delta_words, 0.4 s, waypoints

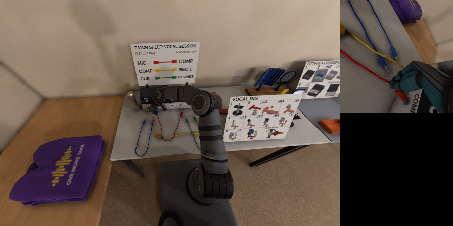R -100 658 512, 24 95 20, -96 26 -8, 0, tips 11 37 104, 18 38 104, 3 45 105. Base. Head -5 52. Camera 700, 0 79 61, 100 0 0

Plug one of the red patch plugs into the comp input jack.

R down 1 away 13 tipaway 0t507537475i496476484m501485492 B500500500
